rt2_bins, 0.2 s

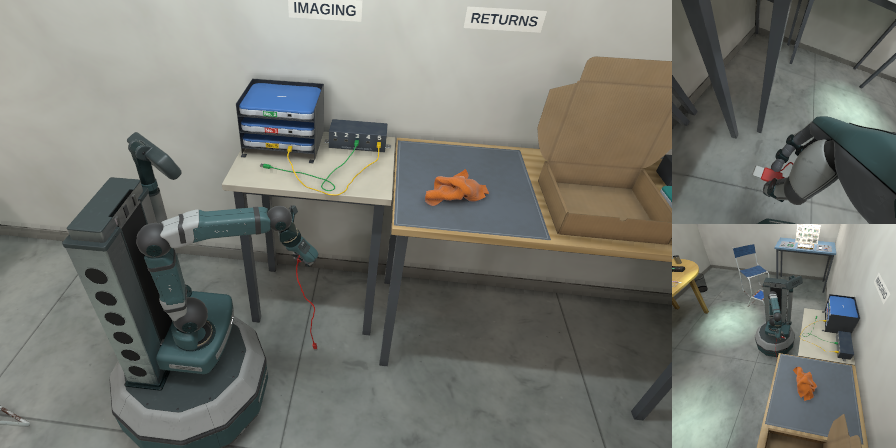R 417 164 639, -24 37 -90, 89 -28 -35, 6, tips 15 21 125, 21 44 118, 5 40 64. Base. Camera 628 -952 1740, -7 77 -64, 99 11 2

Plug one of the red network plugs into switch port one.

0 128 128 130 128 128 128 255 128 128 128 128 128 128 128 128 128 128 128 128
